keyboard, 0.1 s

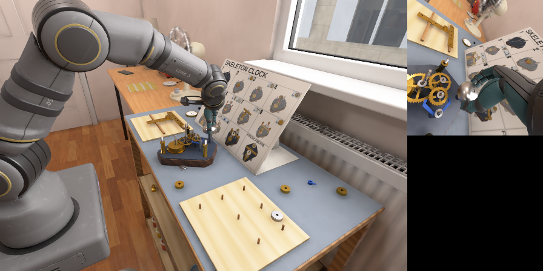R 27 336 645, 0 100 0, 15 0 99, 43, tips 13 8 105, 20 64 105, 5 63 106. Base. Camera 428, 0 50 87, 100 -1 0

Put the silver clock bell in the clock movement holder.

> f1 x15
